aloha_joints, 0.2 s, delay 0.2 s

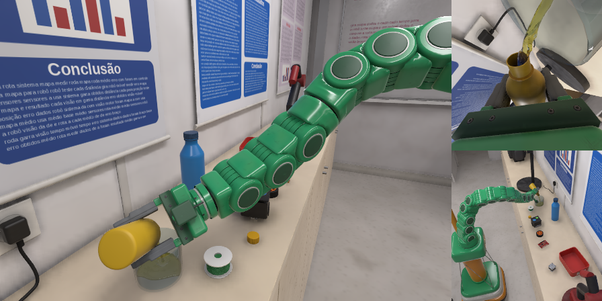R joints -33 12 24 25 -74 -10 -41, 765 391 127, 56 78 -27, -60 16 -78, 58. Camera 464 627 404, 43 -85 -32, -90 -45 -1
[-0.581, 0.217, 0.419, 0.442, -1.293, -0.172, -0.712, 0.62]

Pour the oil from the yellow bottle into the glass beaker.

[-0.550, 0.222, 0.419, 0.442, -1.312, -0.199, -0.500, 0.51]
